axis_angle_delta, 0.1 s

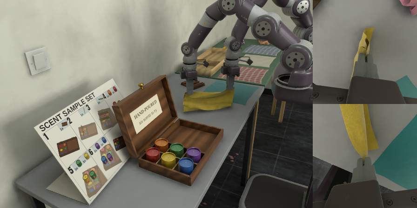R 349 41 113, 0 0 -100, 66 -75 0, 2. L 509 176 115, 0 0 -100, 65 -76 0, 3. Base. Camera -5 1253 650, 50 -74 -45, -85 -53 -6

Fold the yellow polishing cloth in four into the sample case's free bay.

right position: -1.4 1.6 -2.2; rotation: 0.98 0.19 -0.10 0.3; gripper: 0.2
left position: -1.5 1.7 -2.2; rotation: 0.78 -0.62 0.10 0.3; gripper: 0.3
base: 0.0 0.0 0.0
